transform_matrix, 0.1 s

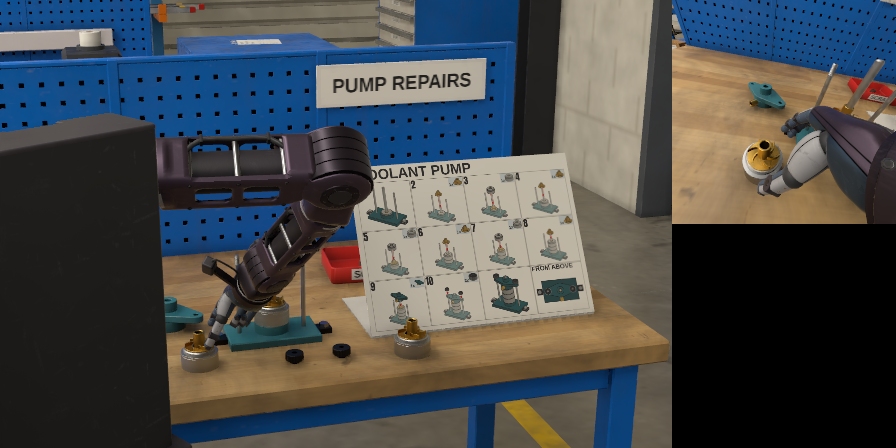R 200 -455 58, 36 35 -86, 70 -72 0, 70, tips 13 -2 105, 19 80 105, 5 80 105, -8 34 56, -18 33 50. Base. Camera -1015 493 712, 67 -68 -30, -71 -70 0
matrix: 0.619 0.697 0.361 0.200 0.604 -0.717 0.350 -0.455 0.503 0.002 -0.864 0.058; gripper: 0.070; thumb: 0.013 -0.002 0.105; index: 0.019 0.080 0.105; middle: 0.005 0.080 0.105; ring: -0.008 0.034 0.056; little: -0.018 0.033 0.050
base: 0.000 0.000 0.000

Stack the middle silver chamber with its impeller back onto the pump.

matrix: 0.620 0.697 0.361 0.210 0.603 -0.717 0.349 -0.446 0.502 0.001 -0.865 0.036; thumb: 0.013 -0.003 0.105; middle: 0.006 0.080 0.105; ring: -0.008 0.034 0.055; little: -0.018 0.033 0.049
